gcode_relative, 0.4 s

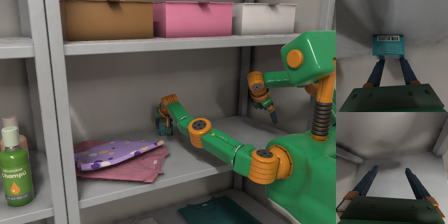R 406 -160 89, 34 -64 -69, -90 0 -44, 80. L 649 187 38, 77 -26 -58, 30 95 -2, 41. Camera -501 742 453, 86 -43 -28, -45 -89 -1

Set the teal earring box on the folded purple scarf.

T1 G91 G1 X1.4 Y2.1 Z0.0 A0.0 B0.1 C0.0 S80.0
T2 G91 G1 X-17.8 Y2.5 Z27.2 A0.1 B0.3 C0.1 S80.0
